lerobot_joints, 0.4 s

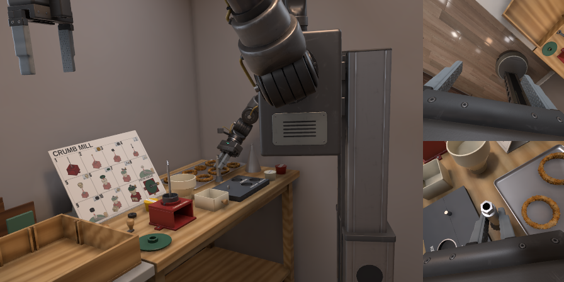R joints 68 88 -120 81 -5 39 -128, 383 -603 86, 48 52 -71, 74 -67 0, 19. L joints -21 147 29 91 -83 51 120, 463 428 546, 0 0 -100, 0 -100 0, 110. Torso joints 817. Base. Camera 57 1052 539, 20 -96 -20, -98 -19 -6
{"right_j1.pos": 68.2, "right_j2.pos": 88.4, "right_j3.pos": -119.8, "right_j4.pos": 80.7, "right_j5.pos": -4.5, "right_j6.pos": 39.3, "right_j7.pos": -127.5, "right_grip.pos": 17, "left_j1.pos": -21.0, "left_j2.pos": 146.8, "left_j3.pos": 29.0, "left_j4.pos": 90.6, "left_j5.pos": -83.3, "left_j6.pos": 51.3, "left_j7.pos": 119.7, "left_grip.pos": 100, "t1.pos": 816.8, "forward.pos": 0.0, "left.pos": 0.0, "turn_left.pos": 0.0}

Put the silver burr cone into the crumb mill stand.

{"right_j1.pos": 75.4, "right_j2.pos": 91.4, "right_j3.pos": -109.3, "right_j4.pos": 94.4, "right_j5.pos": -27.1, "right_j6.pos": 33.9, "right_j7.pos": -136.6, "right_grip.pos": 1, "left_j1.pos": -21.1, "left_j2.pos": 146.8, "left_j3.pos": 29.0, "left_j4.pos": 90.5, "left_j5.pos": -83.2, "left_j6.pos": 51.3, "left_j7.pos": 119.7, "left_grip.pos": 100, "t1.pos": 816.9, "forward.pos": 0.0, "left.pos": 0.0, "turn_left.pos": 0.0}
